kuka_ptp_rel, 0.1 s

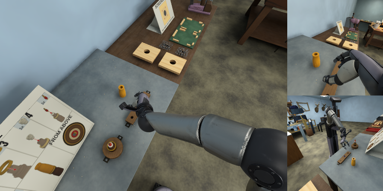R joints 148 25 -9 103 69 34 -7, 563 -406 132, 62 1 -78, 1 -100 0, 31, tips 13 9 105, 13 69 106, 5 37 62, -8 34 55. Torso joints 769. Base. Camera 401 -162 689, 21 -45 -87, -88 -48 4

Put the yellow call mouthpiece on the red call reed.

PTP_REL {A1 -3.53, A2 0.92, A3 0.65, A4 -5.07, A5 1.23, A6 -1.73, A7 -2.05}
GRIP(30.9)
